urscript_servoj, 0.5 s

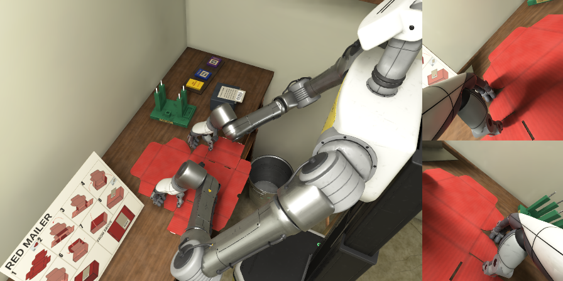R joints 23 24 -56 97 7 -73 61, 556 -94 840, -14 -1 -99, 99 5 -14, 51, tips 13 17 134, 25 84 135, 6 84 135, -11 85 131. L joints 34 41 -76 103 12 -75 82, 543 190 842, -14 14 -98, -99 -7 13, 52, tips 13 -17 134, 25 -84 136, 6 -85 135, -11 -86 131. Torso joints 902. Base. Camera 155 700 2014, 26 -56 -79, -90 -44 2
servoj([0.3931, 0.4203, -0.9745, 1.6900, 0.1153, -1.2753, 1.0576]) # right
rq_move(129) # right
set_thumb([0.013, 0.017, 0.134]) # right
set_index([0.025, 0.084, 0.135]) # right
set_middle([0.006, 0.084, 0.135]) # right
set_ring([-0.011, 0.085, 0.131]) # right
servoj([0.5909, 0.7216, -1.3329, 1.8029, 0.2016, -1.3116, 1.4383]) # left
rq_move(128) # left
set_thumb([0.013, -0.017, 0.134]) # left
set_index([0.025, -0.084, 0.136]) # left
set_middle([0.006, -0.085, 0.135]) # left
set_ring([-0.011, -0.086, 0.131]) # left
set_torso([0.902])
set_base([0.000, 0.000, 0.0000])

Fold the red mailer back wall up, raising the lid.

servoj([0.5470, 0.4007, -0.8798, 1.6626, 0.3624, -1.4259, 0.9807]) # right
rq_move(94) # right
set_thumb([0.012, 0.010, 0.134]) # right
set_index([0.025, 0.093, 0.135]) # right
set_middle([0.006, 0.091, 0.135]) # right
set_ring([-0.011, 0.092, 0.131]) # right
servoj([0.5310, 0.6671, -1.3793, 1.9873, 0.0417, -1.4536, 1.5514]) # left
rq_move(129) # left
set_thumb([0.014, -0.017, 0.134]) # left
set_index([0.025, -0.083, 0.135]) # left
set_ring([-0.011, -0.085, 0.131]) # left
set_base([0.000, 0.000, 0.0004])
